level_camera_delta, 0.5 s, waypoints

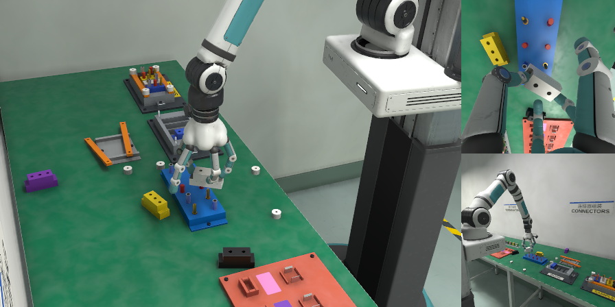R -34 766 1127, 0 100 0, 88 -1 -47, 51, tips 0 -35 146, 91 -30 144, 22 32 147, -15 21 143, -90 -29 145. Base. Camera 884, 2 53 85, 100 -3 0

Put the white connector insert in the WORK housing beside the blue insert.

R470501631501610500487t500506498i498500501m496489497r499502501l500500500 B500500500
